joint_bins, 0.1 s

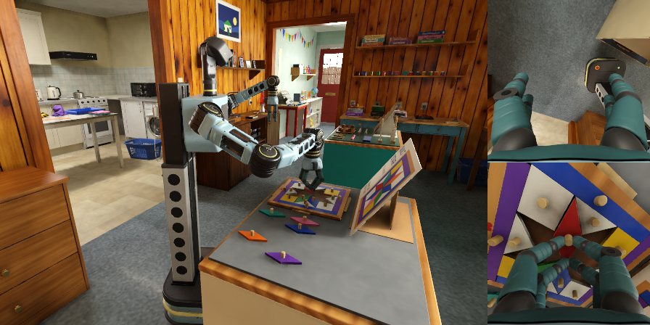R joints 60 30 -64 91 62 -98 45, 506 -124 52, 4 0 -100, 99 13 4, 7, tips 19 -11 130, 19 11 131, -19 7 128, -19 -6 128. L joints -37 86 63 110 96 -115 109, 355 450 260, 0 0 -100, 0 -100 0, 112, tips 19 66 131, 19 -66 131, -19 -66 131, -19 66 131. Torso joints 643. Base. Camera 274 -1193 504, -6 95 -31, 100 6 0

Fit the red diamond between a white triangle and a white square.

127 128 128 128 127 129 128 0 128 128 128 128 128 128 128 128 128 128 128 128 128 128 128 128 128 128 128 255 128 128 128 128 128 128 128 128 128 128 128 128 128 128 128 128
